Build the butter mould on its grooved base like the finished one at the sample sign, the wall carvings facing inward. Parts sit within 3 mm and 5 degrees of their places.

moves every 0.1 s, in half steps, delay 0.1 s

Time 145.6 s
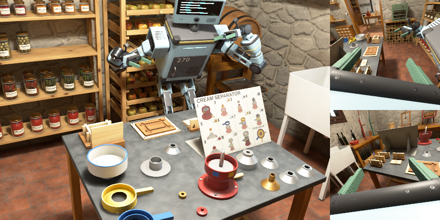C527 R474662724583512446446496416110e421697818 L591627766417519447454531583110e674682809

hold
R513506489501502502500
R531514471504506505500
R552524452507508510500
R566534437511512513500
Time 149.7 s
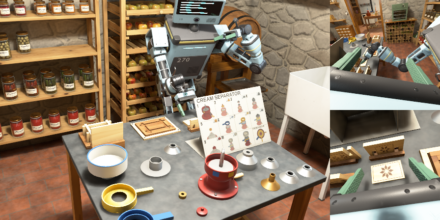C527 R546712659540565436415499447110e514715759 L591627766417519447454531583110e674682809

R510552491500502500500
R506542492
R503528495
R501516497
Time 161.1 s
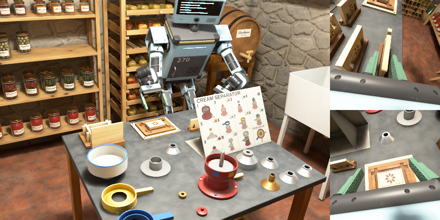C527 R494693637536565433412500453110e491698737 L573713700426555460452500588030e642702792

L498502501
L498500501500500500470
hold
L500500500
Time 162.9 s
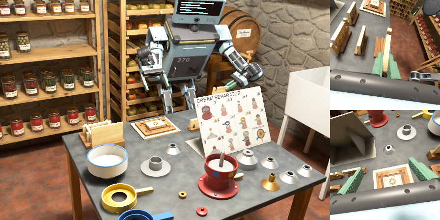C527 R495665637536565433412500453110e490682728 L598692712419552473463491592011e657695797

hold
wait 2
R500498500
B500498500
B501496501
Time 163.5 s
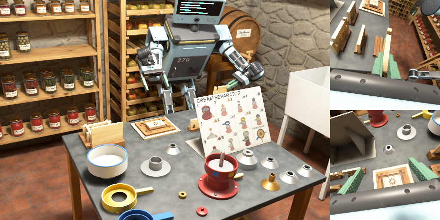C527 R495665637536565433412500453110e490682728 L599692713419552474463490592011e658694797

B502493501
R497502499 L499500498 B503491501
B503489502
B503487502
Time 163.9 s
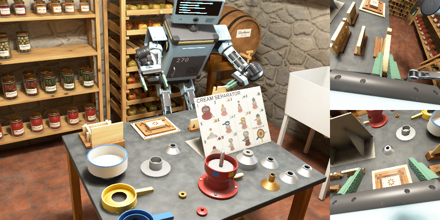C527 R493665636536565433412500453110e488682726 L597692712419552473463490592011e656694796

B504484502
B504482502
B505481503
B505479503
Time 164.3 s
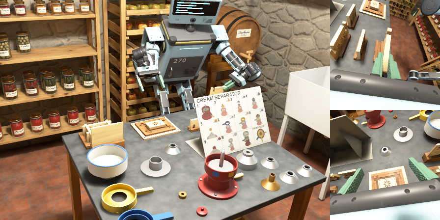C527 R488665632536565434412500452110e483682722 L593692708419552473462490592011e650694793

B506477504
B507475504
B507473504
B507471504
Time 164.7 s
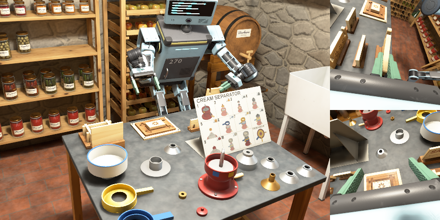C527 R482665625537565434413500451110e476682716 L586692703419552472461490592011e642694789

B507470504
B508469505
B509468505
B509466505
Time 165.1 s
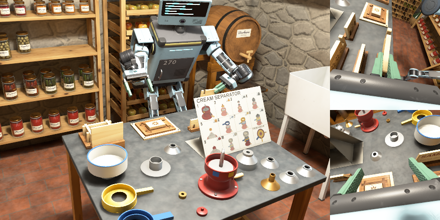C527 R474665617538565434413500450110e466682708 L576692697420552471460490591011e632694782

B509464505
B509463505
B509463506
B510462506
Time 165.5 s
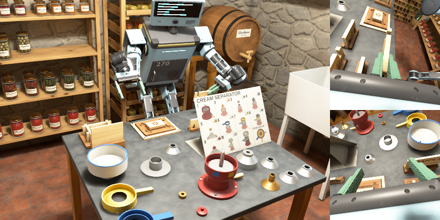C527 R464665607539565435414500449110e455682698 L565692688420552470459490591011e620694775

B510461506
B510461506
B510460506
B511460506
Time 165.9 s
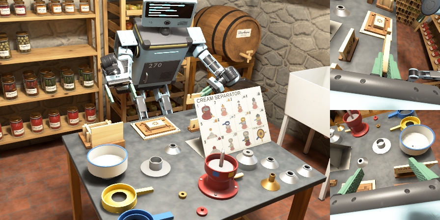C527 R454665596540565436415500447110e444682687 L554692679421552468457490590011e607694767

B511459506
B510459506
B510460506
B510460506
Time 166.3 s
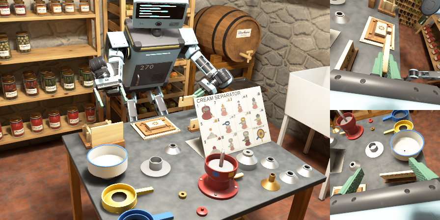C527 R444665584541565437416500445110e431682675 L542692669421552467456490589011e593694758

B510460506
B510460505
B510461505
B510461506
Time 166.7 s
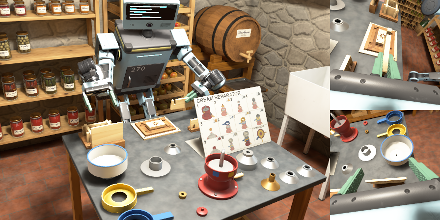C527 R433665573542565437417500444110e419682663 L530692659422552465454490588011e580694749

B510462506
B510463505
B509464505
B509465505
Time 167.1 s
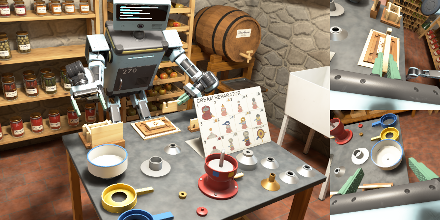C527 R424665561543565438418500443110e408682651 L519692649423552464453490587011e567694740

B509467505
B508468505
B508469505
B507471504
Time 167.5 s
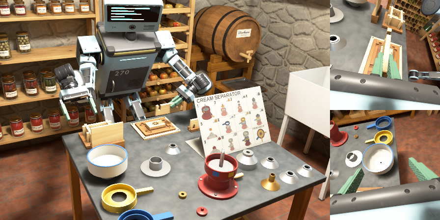C527 R415665551544565439419500441110e399682641 L509692640423552463451490587011e556694732

B507473504
B507474504
B506476504
B506478503
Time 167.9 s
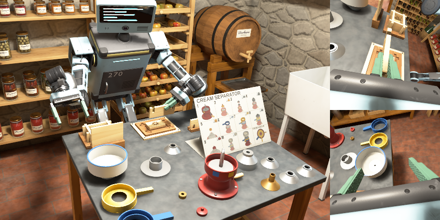C527 R409665543545565439420500440110e391682632 L502692633424552462450490586011e547694725

B505480503
B505481503
B504483503
B503486502
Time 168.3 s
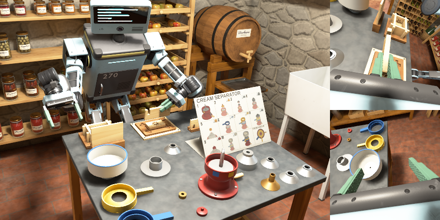C527 R404665536546565440420500440110e385682625 L496692628424552461449490586011e540694720

B503488501
B503490501
B502492501
B501495501
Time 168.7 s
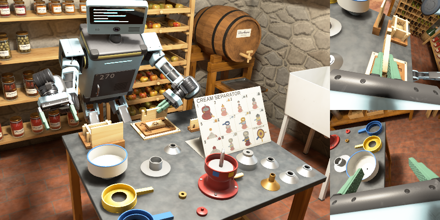C527 R401665532546565440421500439110e382682621 L492692624424552461449490585011e536694717

B501497501
hold
hold
hold
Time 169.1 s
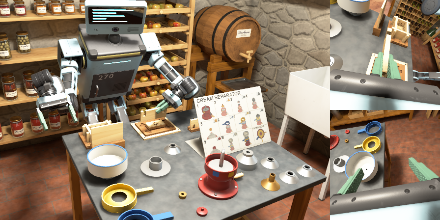C527 R400665531546565440421500439110e381682620 L491692623424552461449490585011e535694716

hold
L515512514501502502500
L529528526503504501500
L540544533503506503500
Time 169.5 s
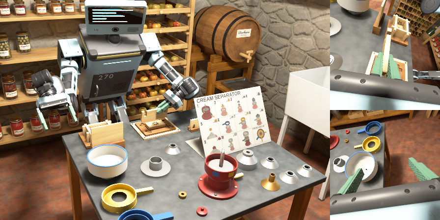C527 R400665531546565440421500439110e381682620 L494694625424552462449489586011e536695717

L538550532503506503500
L529544524503506503500
L517532515
L508516506
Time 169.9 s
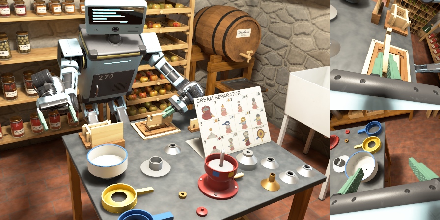C527 R400665531546565440421500439110e381682620 L501703631421551466453486587011e537698723

hold
L500500500
hold
L498502501
L493508498
L488514495
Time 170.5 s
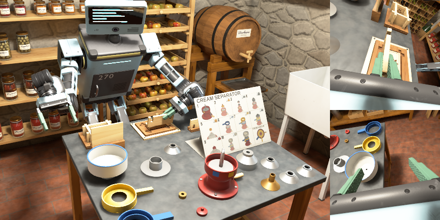C527 R400665531546565440421500439110e381682620 L501705632421551466454486587011e538698724

L489516497
L494516500
L496516501
L498514501
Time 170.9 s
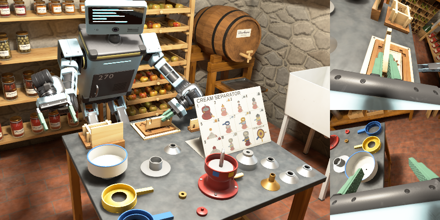C527 R400665531546565440421500439110e381682620 L499708631421551466454486587011e536700724

L498512501
L500510500
L504506499
L508504498
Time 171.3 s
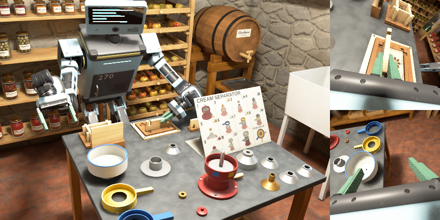C527 R400665531546565440421500439110e381682620 L499711631421551466454486588011e536701725

L504504501495500497500
L499504504490500495500
L498506507489500493500
L495504506491500492500
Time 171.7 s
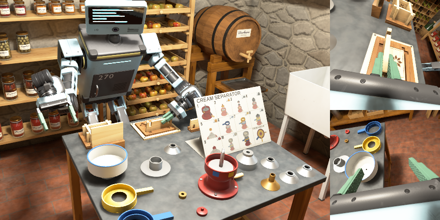C527 R400665531546565440421500439110e381682620 L499712632422552465453490588011e536701726

L495506504493500490500
L494506502495500491500
hold
L498502501500500500500
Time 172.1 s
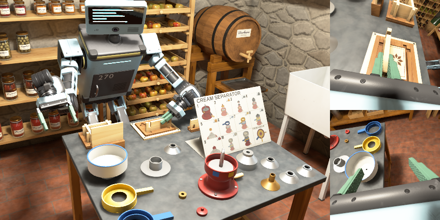C527 R400665531546565440421500439110e381682620 L498713632426555462453499588011e536702728

hold
L500502500
L500502500500500500529
hold
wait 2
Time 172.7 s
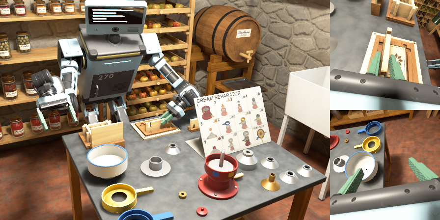C527 R400665531546565440421500439110e381682620 L498713633426555461453499588030e536702729

hold
hold
L500474500
L502452499500498500500
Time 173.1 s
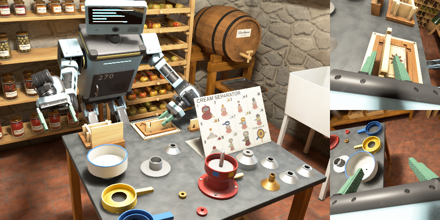C527 R400665531546565440421500439110e381682620 L498713633426555461453499588040e536702729

L513448500500486500500
L522460503502472499500
L530476503502466499500
L534490502500464500500
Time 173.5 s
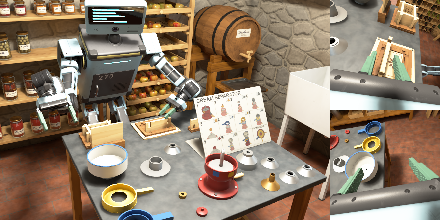C527 R400665531546565440421500439110e381682620 L502702633432555452441499581040e540699731

L534498502500462500500
L534500502502462499500e504510539
L535500504502462499500
L535500504499462498500
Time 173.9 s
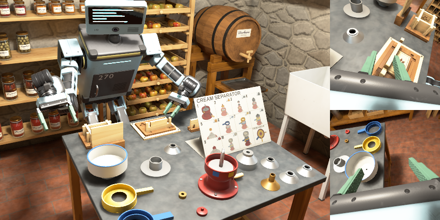C527 R400665531546565440421500439110e381682620 L509702633448556435421499562040e542700739

L535500504499462498500
L535500504502462499500
L537500505502462499500
L537500505500462500500
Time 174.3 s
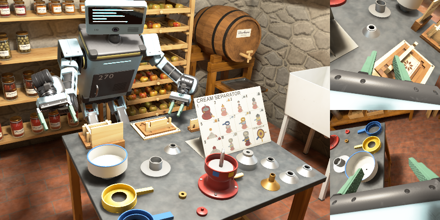C527 R400665531546565440421500439110e381682620 L517701634469557423407499537040e542701746

L535500506500462500500
L536502507502462499500
L536500507502462499500
L536500507500462500500
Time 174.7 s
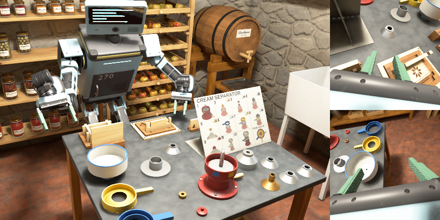C527 R400665531546565440421500439110e381682620 L525702635492557418400499509040e541703749

L538500507500462500500
L538502509502462499500
L537502509502462499500
L535500510502462499500
